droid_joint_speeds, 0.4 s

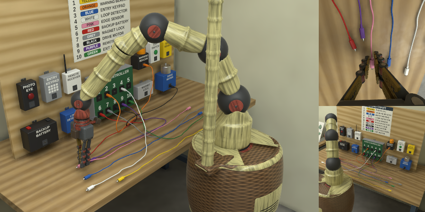R joints -51 24 34 82 5 36 -56, 414 490 806, -1 7 -100, -98 -21 -1, 12. Torso joints 163. Base. Camera -887 1087 1733, 71 -55 -43, -61 -79 0

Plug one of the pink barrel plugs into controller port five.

[0.11, -0.36, -0.10, 0.19, -0.04, 0.26, 0.36, 1.00, 0.000, 0.000, 0.000, 0.000]
